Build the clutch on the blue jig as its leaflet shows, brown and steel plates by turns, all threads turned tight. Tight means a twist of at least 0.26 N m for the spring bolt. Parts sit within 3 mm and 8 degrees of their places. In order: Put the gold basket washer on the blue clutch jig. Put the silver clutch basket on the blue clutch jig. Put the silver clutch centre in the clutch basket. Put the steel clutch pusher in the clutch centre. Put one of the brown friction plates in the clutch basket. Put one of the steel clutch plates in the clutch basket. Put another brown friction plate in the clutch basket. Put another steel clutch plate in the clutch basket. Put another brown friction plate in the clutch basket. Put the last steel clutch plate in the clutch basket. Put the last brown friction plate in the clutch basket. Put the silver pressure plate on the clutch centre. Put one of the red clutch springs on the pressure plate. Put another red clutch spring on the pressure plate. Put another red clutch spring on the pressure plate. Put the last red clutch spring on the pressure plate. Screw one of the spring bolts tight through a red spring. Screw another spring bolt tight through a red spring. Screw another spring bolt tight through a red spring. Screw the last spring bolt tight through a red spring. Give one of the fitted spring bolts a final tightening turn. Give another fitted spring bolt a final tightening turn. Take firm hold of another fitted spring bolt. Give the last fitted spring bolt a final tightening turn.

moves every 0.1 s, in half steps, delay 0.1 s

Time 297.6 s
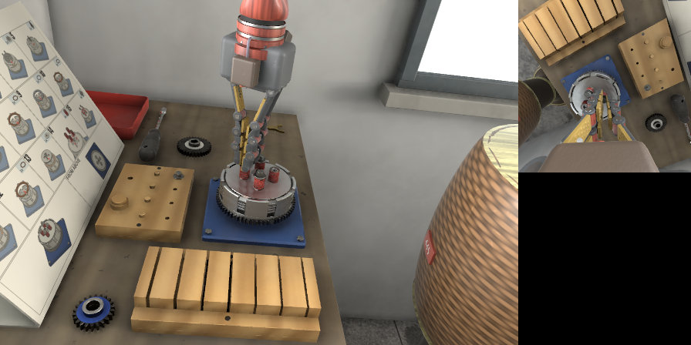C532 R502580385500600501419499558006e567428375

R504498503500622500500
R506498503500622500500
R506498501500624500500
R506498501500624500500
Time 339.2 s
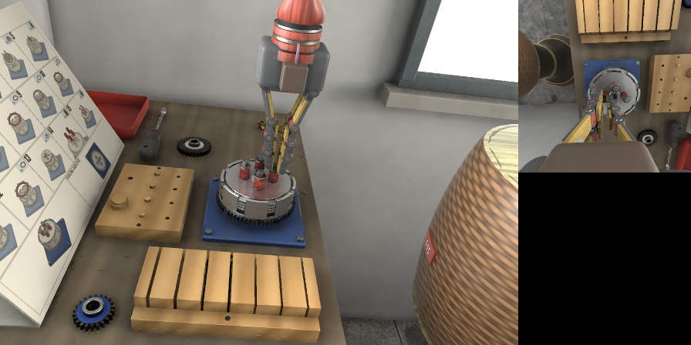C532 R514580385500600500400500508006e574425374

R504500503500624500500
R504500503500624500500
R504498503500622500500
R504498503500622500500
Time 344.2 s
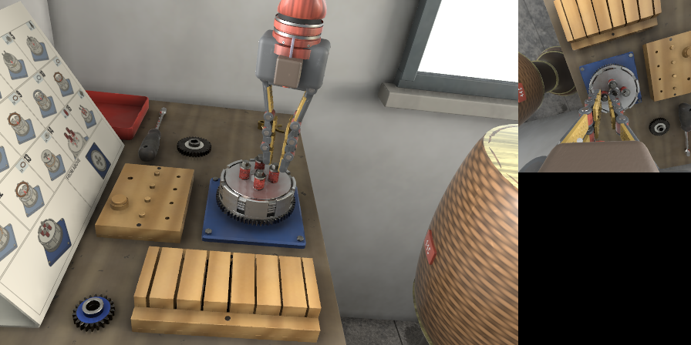C532 R514578385500600501400500509014e575424374

R502506500500376500500
R502504500498384502486
R502502500498424502500
R504498503500470500500
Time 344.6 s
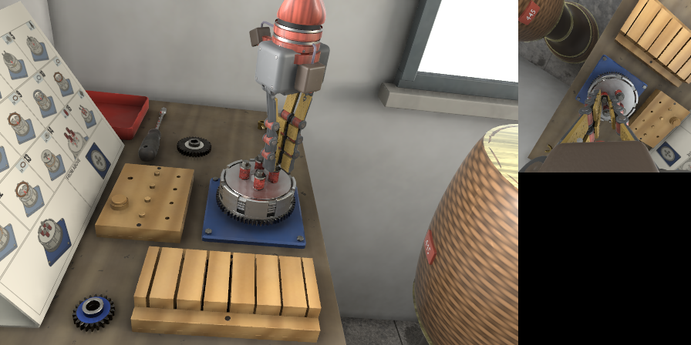C532 R514580385500600500428500431014e574425374

hold
hold
hold
hold
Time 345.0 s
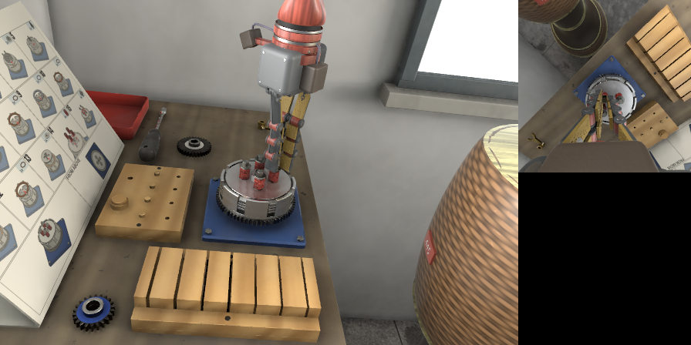C532 R514580385500600500437500422008e574425374

hold
hold
hold
R504496501500508500500
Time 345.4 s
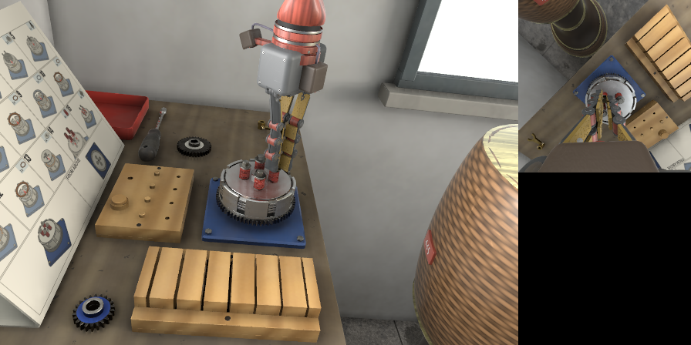C532 R514580385500600500437500422006e574425374

R502496500500546500500
R502498502500588500500
R502498502500612500500
R502498502500616500500
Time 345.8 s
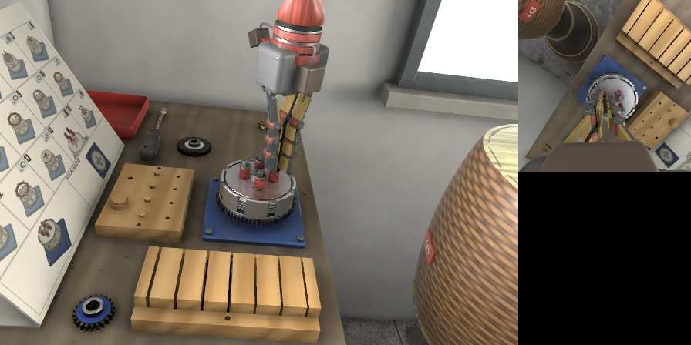C532 R514580385500600500417500445006e574425374

R502498502500616500500
R504498503500618500500
R504498503500618500500
R504498503500618500500
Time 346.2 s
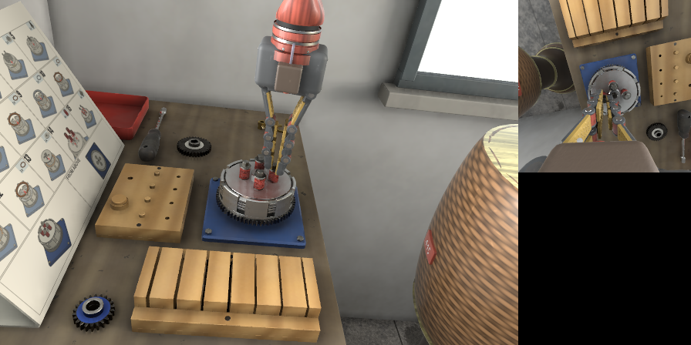C532 R514580385500600500403500523006e574425374

R504498503500618500500
R504498503500618500500
R504498501500616500500
R504498501500616500500
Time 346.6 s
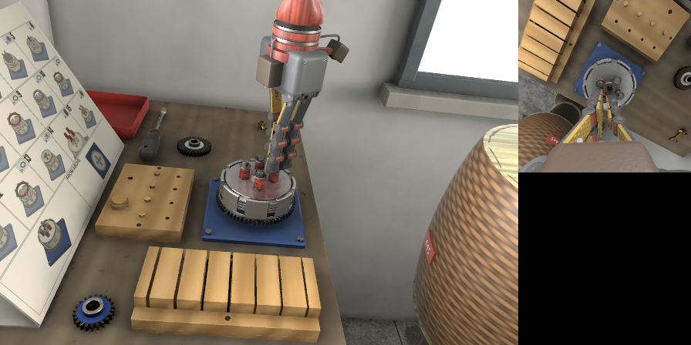C532 R514580386500600500461500592006e574425375

R504498501500618500500
R504498501500618500500
R504498501500618500500
R504498501500618500500
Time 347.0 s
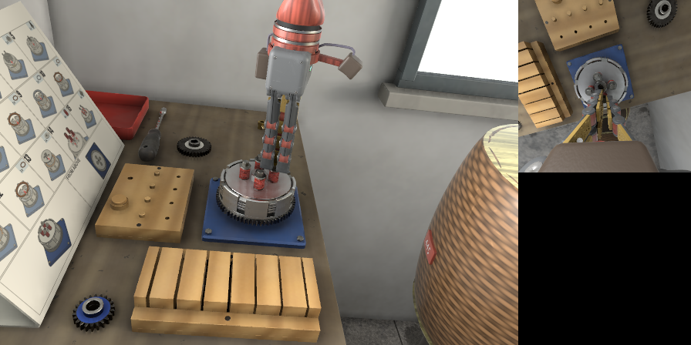C532 R514580386501600500532500595006e574425375

R504498501500618500500
R504498499500616500500
R504498499500616500500
R504498499500618500500
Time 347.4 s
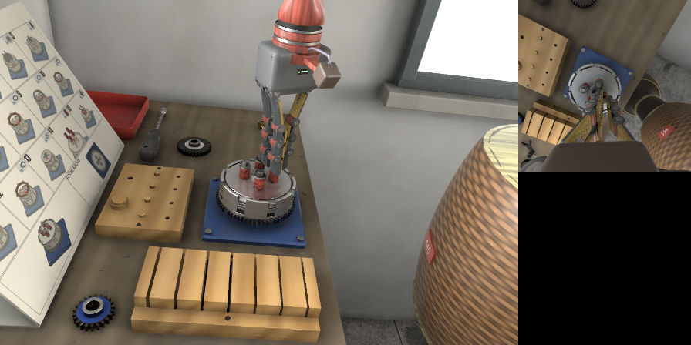C532 R515580385500600500595500531006e574425375

R502498498500618500500
R504500499500614500500
R506506499500600500500
R508516499500586500500
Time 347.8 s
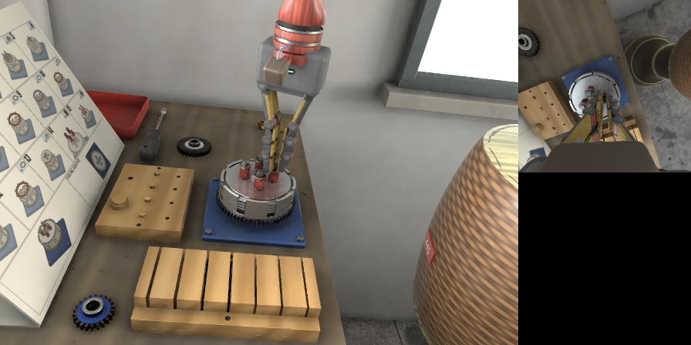C532 R515580385500600500592500460006e574425374

R511524498500576500500
R513530498498572498500
R513532498498570498500
R513530498499570496500
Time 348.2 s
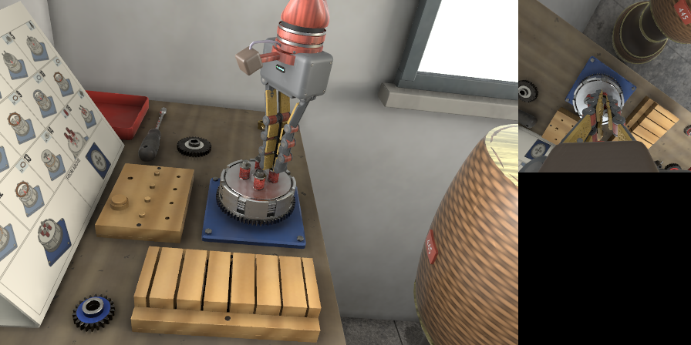C532 R515581385498600500557501418006e574425374

R513530498498570498500
R513530498498566498500
R512530500498544498500
hold
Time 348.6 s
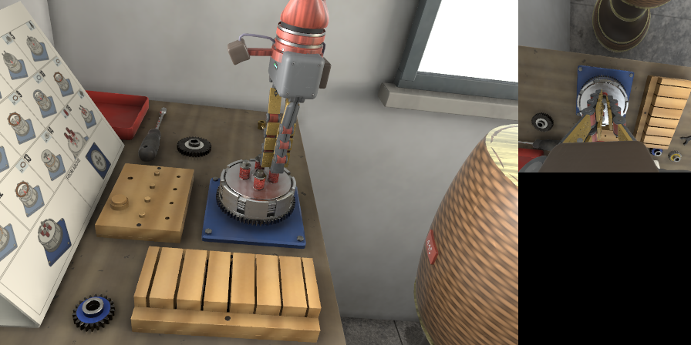C532 R514581385498600501513501401007e574425374

R514530499
R514530499498502498500
hold
hold
R508512499
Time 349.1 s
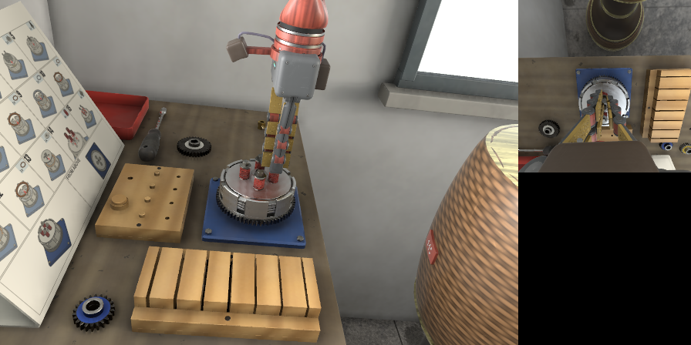C532 R514581385499600501505501400008e574425374

R504498501498500498510
R504494501498500498508
hold
hold
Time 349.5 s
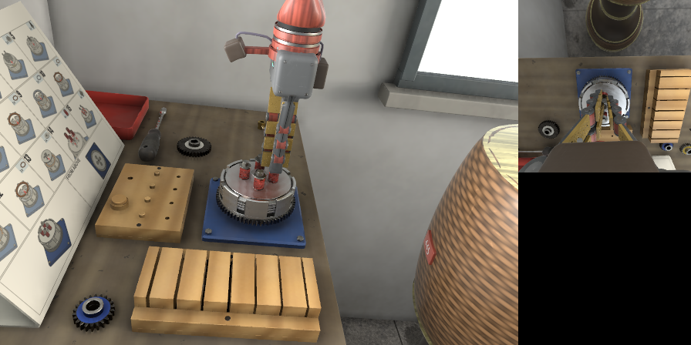C532 R514580385500600500505500400013e574425374

hold
hold
hold
hold
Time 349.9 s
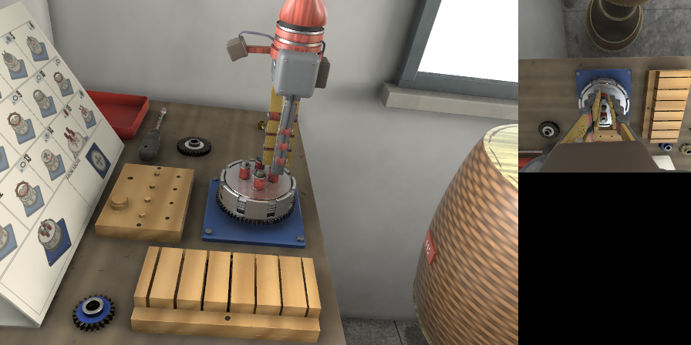C532 R515580385500600500505500400016e574425374

hold
hold
R500486500500490500500
R500478500500476500500
R496480497500450500500
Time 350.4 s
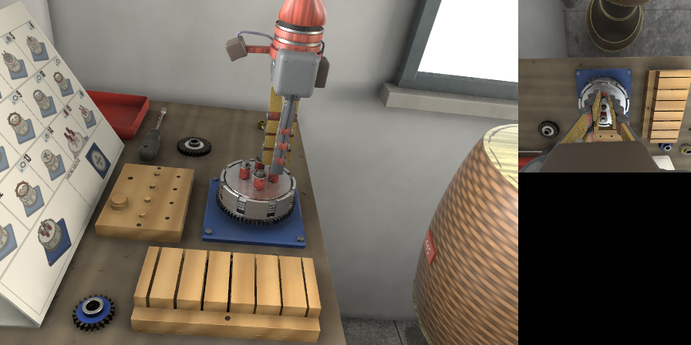C532 R514580385500600500507500400016e575424374

R497492495500424500500
R491496492500404500500
R491498492498394500500
R492498490498390500500
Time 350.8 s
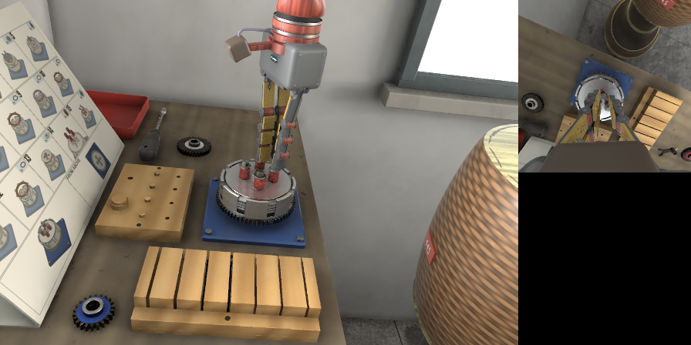C532 R513577384500600500553500415016e575424373

R493498493500388500500
R491496492500388502500
R491496492500390500500
R491496492500398500500
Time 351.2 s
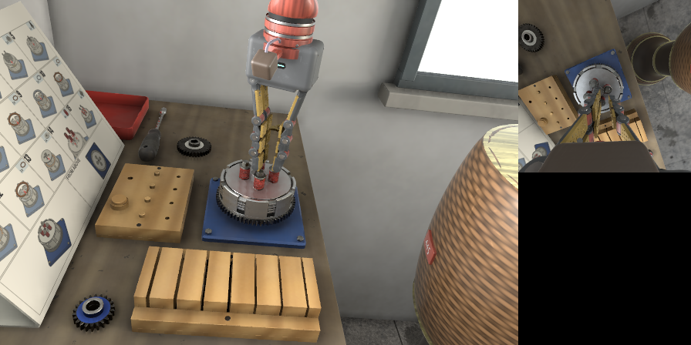C532 R511578381500600500599500487016e574424372

R493496493500408500500
R497498495498424500500
R499500496498442500500
R500508498500466500500
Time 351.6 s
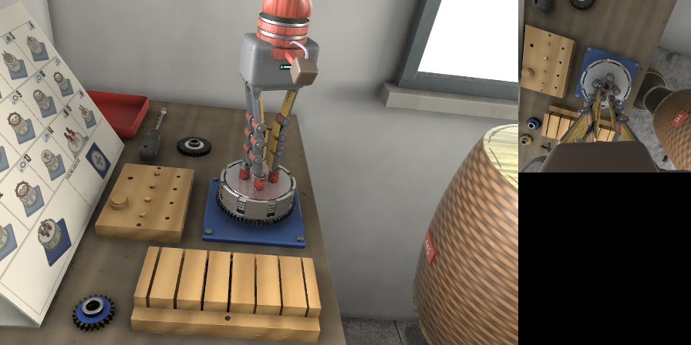C532 R509577380501600500591500542016e573425372

R500516500500484500484
R502514502
hold
hold
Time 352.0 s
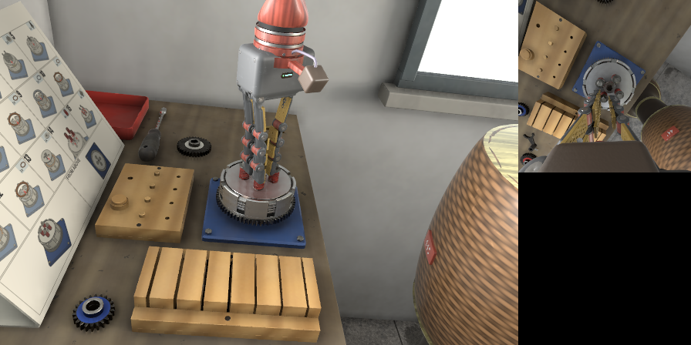C532 R508580379501600500583499556016e571426372

hold
hold
hold
hold
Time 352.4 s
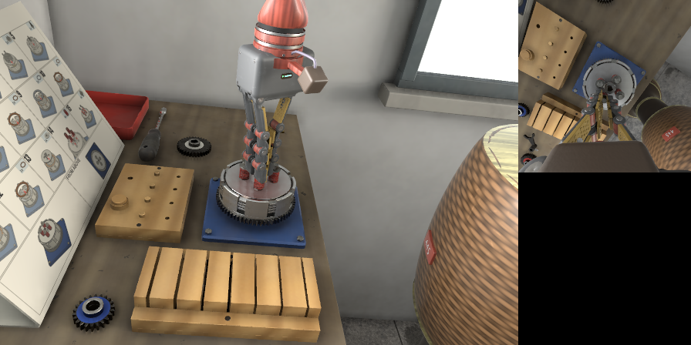C532 R508580379501600500583499556008e571426372

hold
hold
R504498501500504500500
R506506501500518500500
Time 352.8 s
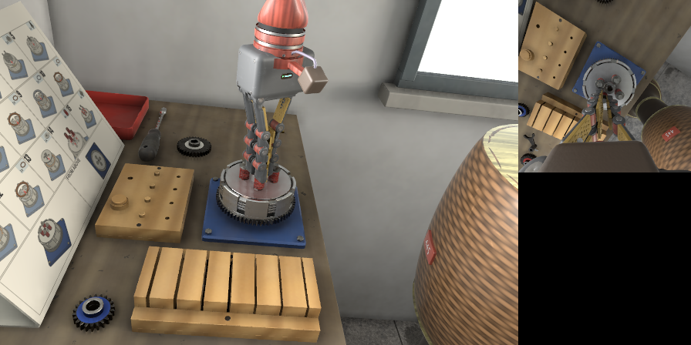C532 R509580380501600500583499556006e571426372

R510516500500536500500
R512524500500552500500
R514530501500560500500
R514532501498564498500
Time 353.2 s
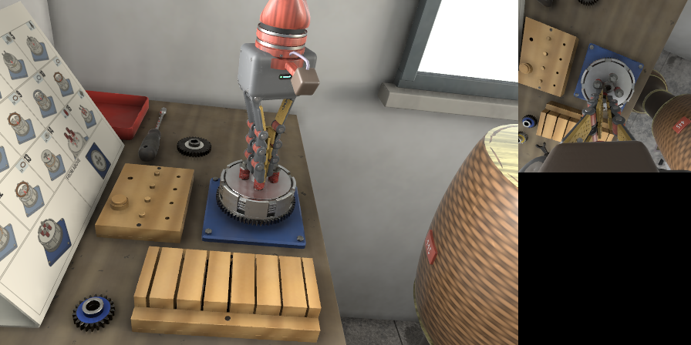C532 R509581379499600500595501532006e571426372

R514532501498566498500
R514530501499568496500
R514530501501568496500
R514530499499568496500
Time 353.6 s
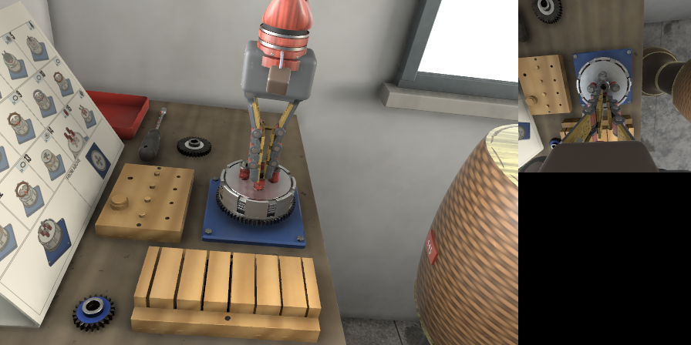C532 R509581379499600500600501493006e571427372

R514530499498564498500
R514530501498542498500
hold
hold
